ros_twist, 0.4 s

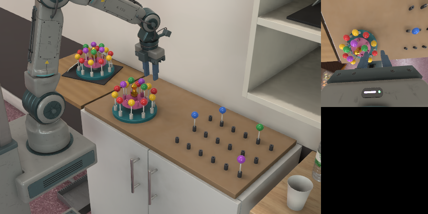R 456 -115 213, 8 1 -100, 1 -100 -1, 36. Base. Camera -565 -1136 976, 61 58 -53, 69 -72 1

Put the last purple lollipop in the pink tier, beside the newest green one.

twist: {linear: {x: -0.024, y: -0.230, z: -0.027}, angular: {x: -0.06, y: -0.13, z: -0.34}}
gripper: {position: 0.036}
cmd_vel: {linear: {x: 0.000, y: 0.000}, angular: {z: 0.000}}
